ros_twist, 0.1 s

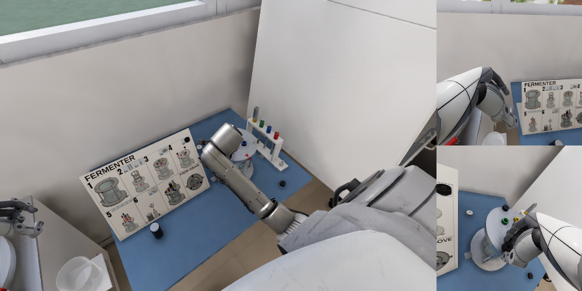R 540 -376 969, 0 -1 -100, 66 -75 0, 22, tips 15 32 134, 26 70 135, 6 70 135, -11 45 61. L 539 205 1122, 12 -56 -82, -98 -21 0, 18, tips 16 -27 122, 18 -75 123, 7 -47 80, -11 -43 71. Base. Head -34 48. Camera 122 -41 1617, 55 -37 -74, -56 -83 0

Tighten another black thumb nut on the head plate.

right_twist: {linear: {x: -0.003, y: 0.000, z: 0.001}, angular: {x: -0.01, y: -0.01, z: 2.01}}
right_gripper: {position: 0.024}
right_thumb: {thumb_x: -0.001, thumb_y: -0.016, thumb_z: 0.000}
right_index: {index_x: 0.004, index_y: 0.018, index_z: 0.000}
right_middle: {middle_x: 0.000, middle_y: 0.015, middle_z: 0.001}
right_ring: {ring_x: 0.000, ring_y: 0.000, ring_z: 0.000}
left_twist: {linear: {x: -0.003, y: -0.004, z: 0.002}, angular: {x: 0.00, y: 0.00, z: 0.00}}
left_gripper: {position: 0.017}
left_thumb: {thumb_x: 0.000, thumb_y: 0.000, thumb_z: 0.000}
left_index: {index_x: 0.000, index_y: 0.000, index_z: 0.000}
left_middle: {middle_x: 0.000, middle_y: 0.000, middle_z: 0.000}
left_ring: {ring_x: 0.000, ring_y: 0.000, ring_z: 0.000}
cmd_vel: {linear: {x: 0.000, y: 0.000}, angular: {z: 0.00}}
head: {pan: 0.00, tilt: 0.00}
